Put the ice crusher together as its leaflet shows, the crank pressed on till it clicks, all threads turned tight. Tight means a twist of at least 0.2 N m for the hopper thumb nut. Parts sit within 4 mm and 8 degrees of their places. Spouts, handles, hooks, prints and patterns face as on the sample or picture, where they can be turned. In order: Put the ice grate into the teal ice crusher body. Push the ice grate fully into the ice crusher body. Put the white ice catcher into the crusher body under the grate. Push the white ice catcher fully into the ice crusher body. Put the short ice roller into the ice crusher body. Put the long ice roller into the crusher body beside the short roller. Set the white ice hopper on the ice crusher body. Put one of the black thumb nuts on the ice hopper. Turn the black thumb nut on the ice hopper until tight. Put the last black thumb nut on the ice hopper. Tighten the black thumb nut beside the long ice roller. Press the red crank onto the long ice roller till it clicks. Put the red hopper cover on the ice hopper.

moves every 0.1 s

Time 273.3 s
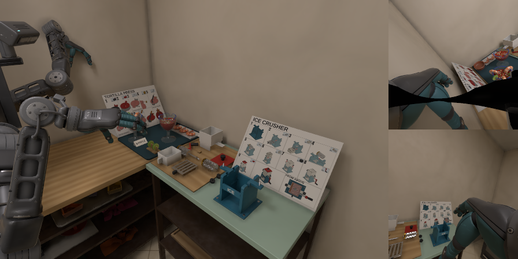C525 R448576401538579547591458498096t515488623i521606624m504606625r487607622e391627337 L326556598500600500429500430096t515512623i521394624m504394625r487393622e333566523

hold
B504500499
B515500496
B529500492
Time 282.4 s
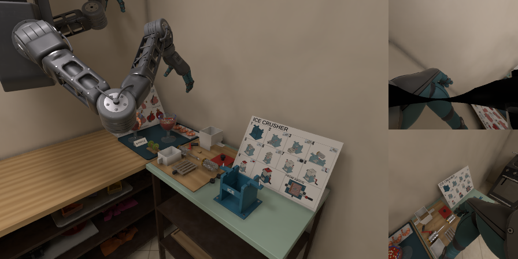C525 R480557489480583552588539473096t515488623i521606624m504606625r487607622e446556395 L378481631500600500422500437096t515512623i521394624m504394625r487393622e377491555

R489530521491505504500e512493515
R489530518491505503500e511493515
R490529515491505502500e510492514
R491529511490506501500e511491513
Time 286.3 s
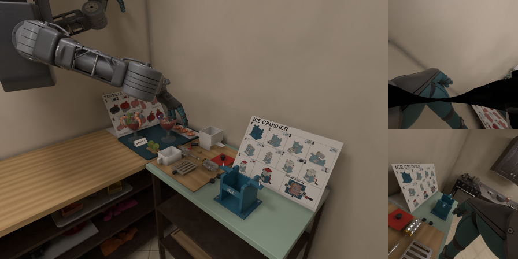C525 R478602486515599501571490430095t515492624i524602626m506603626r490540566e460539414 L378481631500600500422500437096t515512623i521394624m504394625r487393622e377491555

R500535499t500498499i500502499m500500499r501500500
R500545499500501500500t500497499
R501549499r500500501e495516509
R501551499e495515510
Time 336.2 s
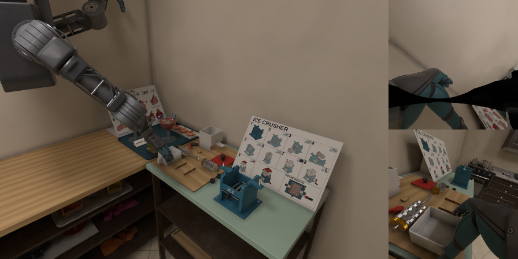C525 R457660510521595521572499430096t515488623i522606624m504606625r487607622e440573438 L378481631500600500422500437096t515512623i521394624m504394625r487393622e377491555

hold
hold
R500500500
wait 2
Rt500504501i499495501m500495500r500495500
hold
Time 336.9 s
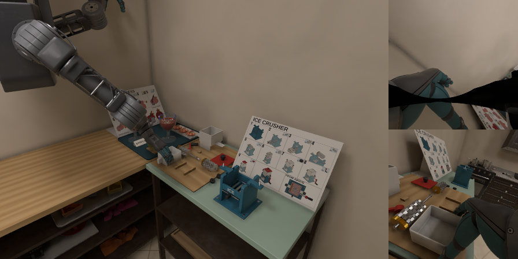C525 R457660510521595521572500430096t515490624i521603625m504603625r487604622e440573439 L378481631500600500422500437096t515512623i521394624m504394625r487393622e377491555

Rt500506501i500493501m500495500
Rt500507500i500494500m500495500r500496500
Rt500506500i500495500m500495500r500496500
Rt500505500i500495500m500495500r500496500
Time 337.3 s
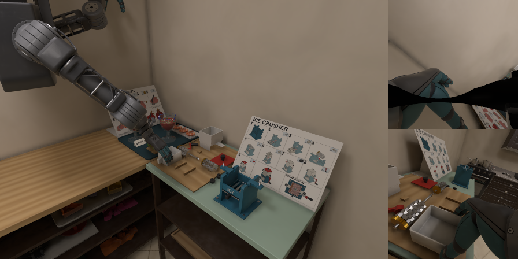C525 R457660510521595521572500430085t515497624i521596625m504598625r487599622e440573439 L378481631500600500422500437096t515512623i521394624m504394625r487393622e377491555

Rt500506500i500495500m500495500r500496500
Rt500501500i500499500m500495500r500496500
Rm499500500r500496500
Rt500513501i500493501m500498500r500493500
Rt501526500i500487501m500495500
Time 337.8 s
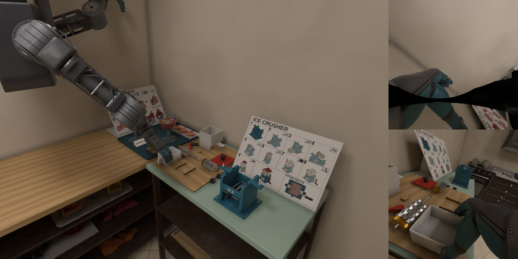C525 R457660510521595521572500430081t515498624i521594625m504595625r487593622e440573439 L378481631500600500422500437096t515512623i521394624m504394625r487393622e377491555

Rt501534499i500482501m500491500
Rm500490500
Rt502531498i499480500m500489500r500499500
hold
hold
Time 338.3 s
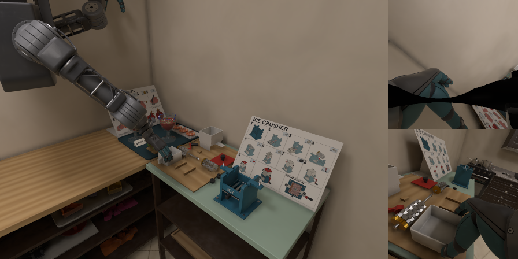C525 R457660510521595521572500430078t515502625i521594625m504595625r488589622e440573439 L378481631500600500422500437096t515512623i521394624m504394625r487393622e377491555

R500494500e504496500
R500486499e507493497
R502474497e511490490
R503467491e514488483
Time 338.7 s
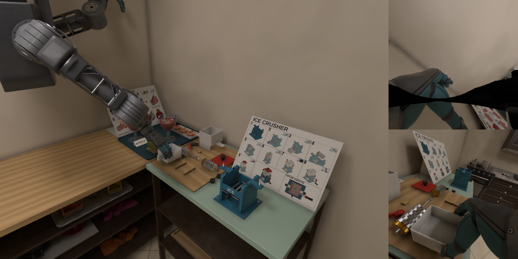C525 R458653510521595522572500430078t515501625i521594625m504595625r488588622e442570437 L378481631500600500422500437096t515512623i521394624m504394625r487393622e377491555

R507474475e515487471
R511487458e513486459
R513497448501500499500e510485454
R514499448e507484454
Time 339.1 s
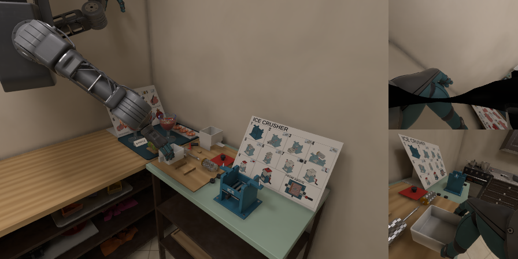C525 R461648495522595522571500430078t515501625i521594625m504595625r488588622e448565422 L378481631500600500422500437096t515512623i521394624m504394625r487393622e377491555

R513500448e505482455
R514499448e503481457
R514499448e501479459
R515500449e499477461
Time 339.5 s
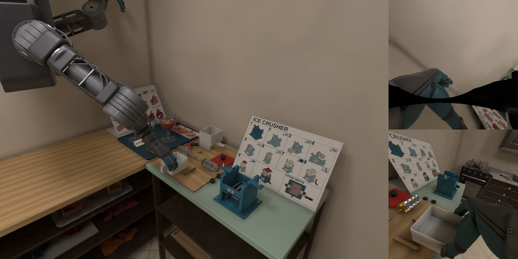C525 R468648471522595522572500430078t515501625i521594625m504595625r488588622e449556403 L378481631500600500422500437096t515512623i521394624m504394625r487393622e377491555

R517500449e497476463
R519499450500501499500e496476466
R520500451e495475468
R522500452501500499500e494475471
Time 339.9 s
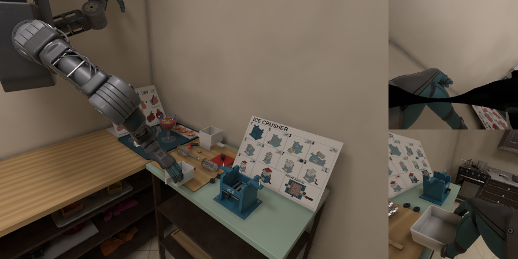C525 R476648450523595523571500430078t515501625i521594625m504595625r488588622e448546389 L378481631500600500422500437096t515512623i521394624m504394625r487393622e377491555

R524500452e494475474
R525500452
R525499453t500531498
R526499453
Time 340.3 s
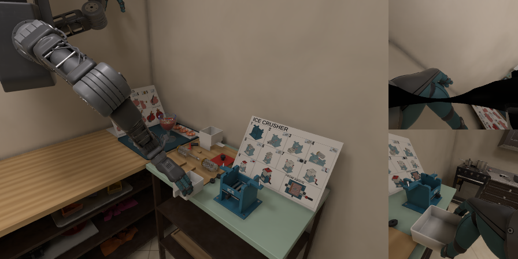C525 R487648430523594523571500430078t515501625i521594625m504595625r488588622e445537379 L378481631500600500422500437096t515512623i521394624m504394625r487393622e377491555

R527502453
R529506456501500499500
R532512461
R536517467
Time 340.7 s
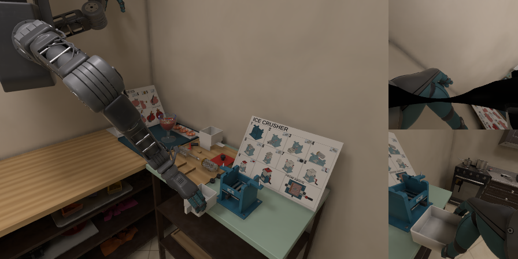C525 R499652413523594524571500430078t514501625i521594625m504595625r488588622e443532375 L378481631500600500422500437096t515512623i521394624m504394625r487393622e377491555

R536520477
R533521484
R524517491t503531498
R515511496
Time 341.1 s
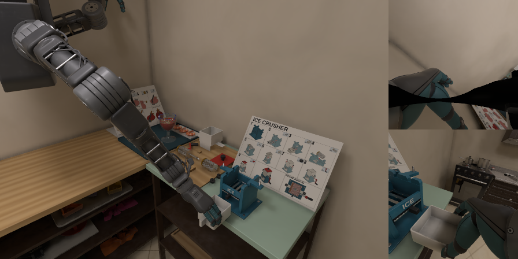C525 R512660407523594524571500430078t514501625i521594625m504595625r488588622e444539379 L378481631500600500422500437096t515512623i521394624m504394625r487393622e377491555

R507505498
R502502500
hold
hold
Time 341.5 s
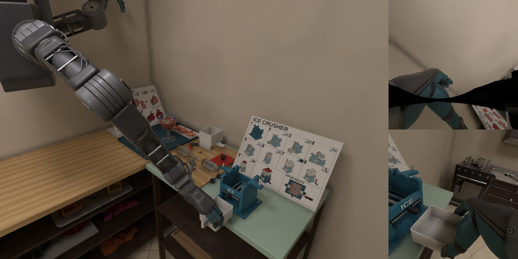C525 R513661407523594524571500430078t515501625i521594625m504595625r488588622e445541381 L378481631500600500422500437096t515512623i521394624m504394625r487393622e377491555

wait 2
R500500500
R501501501
R502502502e504501505
R502503504500501501500
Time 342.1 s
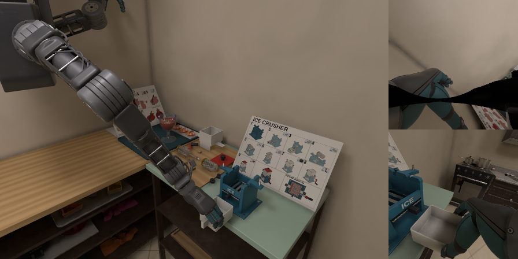C525 R513662407523594524571500430078t515501625i521594625m504595625r488588622e445541381 L378481631500600500422500437096t515512623i521394624m504394625r487393622e377491555

R503503504499501501500
R502503504
R503501504
R504500504
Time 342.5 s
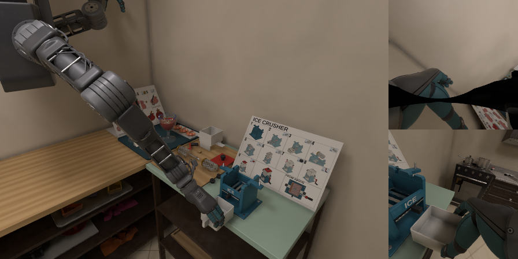C525 R514663409523595523571500429078t515501625i521594625m504595625r488588622e446542383 L378481631500600500422500437096t515512623i521394624m504394625r487393622e377491555

R504499503
R503498504
R503497503
R503497504
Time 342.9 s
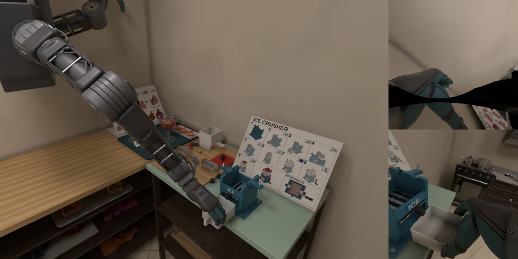C525 R515662410523595523571500429078t515501625i521594625m504595625r488588622e446542384 L378481631500600500422500437096t515512623i521394624m504394625r487393622e377491555

R504497503
R504498504
R504499504
R504499504
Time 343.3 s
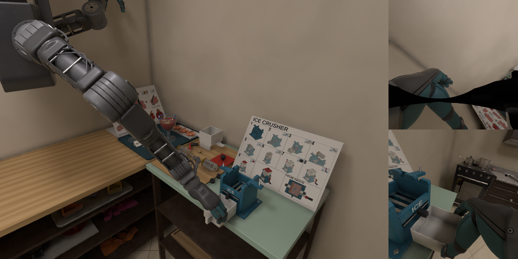C525 R517661412523595523571500429078t515501625i521594625m504595625r488588622e447543385 L378481631500600500422500437096t515512623i521394624m504394625r487393622e377491555

R504499504
R504500504500500501500
R504501504
R505501504
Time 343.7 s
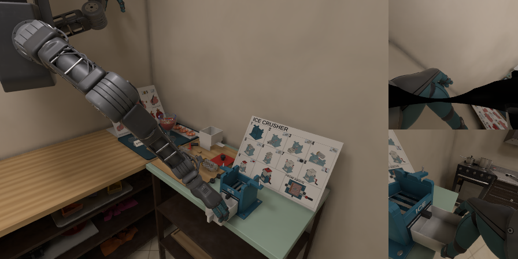C525 R519662413522595523571501429078t515501625i521594625m504595625r488588622e447543386 L378481631500600500422500437096t515512623i521394624m504394625r487393622e377491555

R504501504499500500500
R504500504
R504500504
R505500503
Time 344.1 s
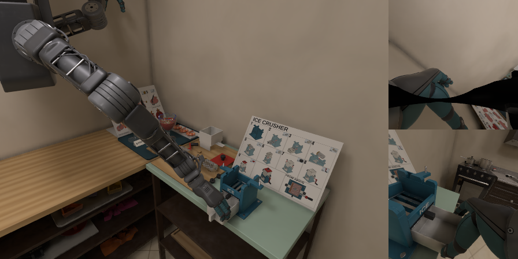C525 R520662415522595522571500429078t515501625i521594625m504595625r488588622e448545388 L378481631500600500422500437096t515512623i521394624m504394625r487393622e377491555

R504500504
R504499504
R503499504
R503500503
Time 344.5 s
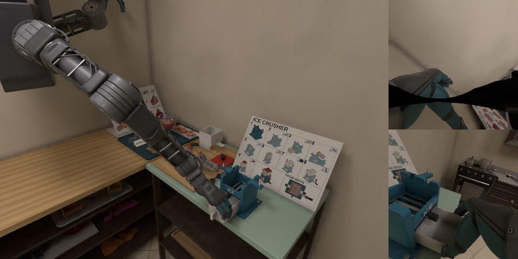C525 R522662417522595522571500429078t515501625i521594625m504595625r488588622e448545389 L378481631500600500422500437096t515512623i521394624m504394625r487393622e377491555

hold
hold
R500499500
hold
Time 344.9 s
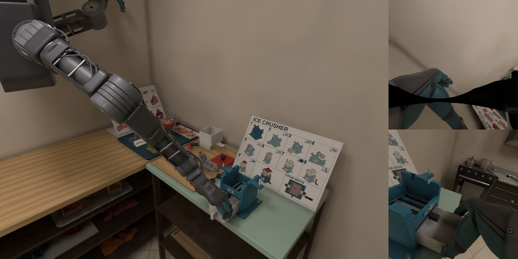C525 R522662417522595522571500429078t515501625i521594625m504595625r488588622e449546389 L378481631500600500422500437096t515512623i521394624m504394625r487393622e377491555

hold
R503500503
R507500506
R511500510
